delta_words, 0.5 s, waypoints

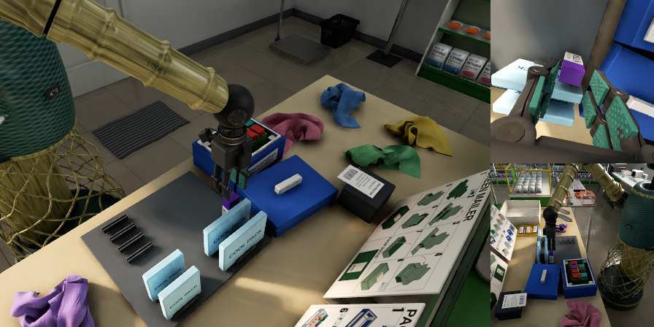R -1 602 548, 1 100 0, 73 0 69, 41. Base. Camera 756, 4 69 72, 100 -6 0

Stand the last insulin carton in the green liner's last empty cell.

R left 1 down 38 tipaway 0 B500500500
